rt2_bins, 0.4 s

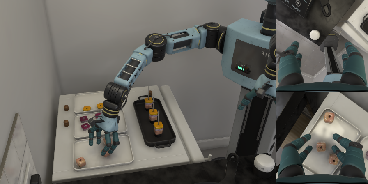R 704 -276 58, 40 -1 -92, -2 -100 0, 54, tips 19 -35 131, 19 35 131, -19 36 131, -19 -36 131. L 398 164 284, 0 0 -100, 0 -100 0, 112, tips 19 66 131, 19 -66 131, -19 -66 131, -19 66 131. Base. Camera 1164 384 837, -59 -59 -56, -70 71 -1

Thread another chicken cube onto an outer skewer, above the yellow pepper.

0 127 129 122 129 127 130 170 128 138 128 128 118 128 128 118 128 128 137 128 128 128 128 128 128 128 0 128 128 128 128 128 128 128 128 128 128 128 128 128 128 128
